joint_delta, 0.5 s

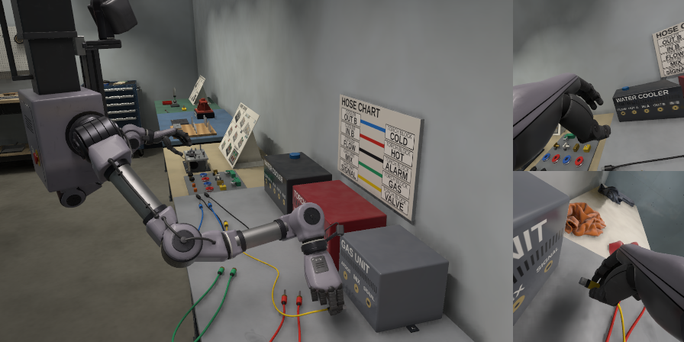R joints 16 43 74 5 -95 104, 421 -692 71, 13 -3 -99, -43 -90 -3, 9, tips 15 34 125, 21 58 125, 5 57 124, -12 43 55, -28 40 51. L joints -5 22 140 18 -55 30, 492 260 259, 58 -35 -73, -81 -12 -58, 41, tips 15 -19 124, 23 -75 125, 5 -74 125, -13 -75 122, -34 -75 109. Torso joints 504. Base. Camera -219 -1319 726, 53 78 -32, 82 -57 -3

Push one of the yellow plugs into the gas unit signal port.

R512494482492512493491t502515495i499489496m500494497r500500500l500500500 L500500500500500500501t501500500i500501500m500500500r500500500l500500500
